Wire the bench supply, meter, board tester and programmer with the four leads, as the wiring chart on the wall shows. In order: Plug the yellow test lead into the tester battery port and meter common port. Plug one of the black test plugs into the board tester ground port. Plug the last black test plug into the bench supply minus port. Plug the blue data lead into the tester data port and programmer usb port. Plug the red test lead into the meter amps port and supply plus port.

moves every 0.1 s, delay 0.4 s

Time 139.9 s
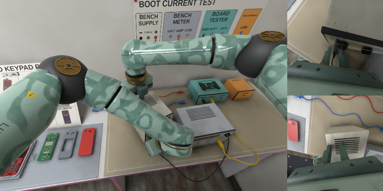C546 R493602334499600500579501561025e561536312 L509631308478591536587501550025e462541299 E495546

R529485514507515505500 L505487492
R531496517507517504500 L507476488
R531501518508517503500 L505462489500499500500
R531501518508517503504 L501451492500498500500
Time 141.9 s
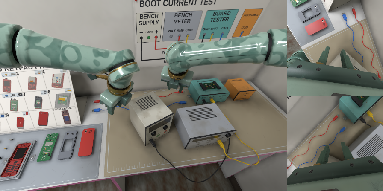C546 R535602357516592534590500457039e587530305 L470601329476596514549500587037e420524297 E495546

R516509505503518497500 L464521524500487497500
R516509504503519497500 L470517520500489497503
R516510504503519496500 L477513515500492498500
R515511505502518496500 L483509511500494499500
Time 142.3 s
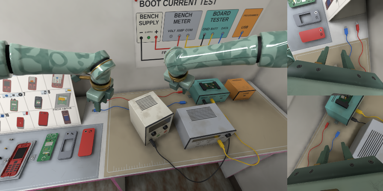C546 R542607360529590532574500433039e584531307 L452611341478597506529500596041e411533296 E495546

R514511504502516497500 L491505506501497499500
R512512503501514498500
R510513501501511498500
R506513501501508498500
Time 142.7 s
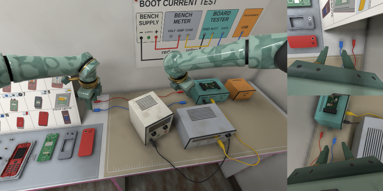C546 R549611362541587526553500415042e579533308 L438619349482598502513500599044e408540295 E495546

R503509501
hold
hold
hold
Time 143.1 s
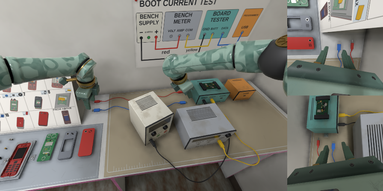C546 R554616364549585518534500406042e574537310 L436620351483599502510500600044e407541294 E495546

hold
R499509503500500500497 L502509504500500500496
R498519506500500500493 L504518508500500500491
R496528508 L505526511
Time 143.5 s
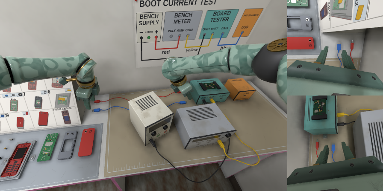C546 R555619364550585516531500405042e573539310 L436620351483599502510499600044e407541294 E495546

R496530509 L504529512
R497528506 L503528508
R498524503 L502524504
R499518501 L501518500500500500500
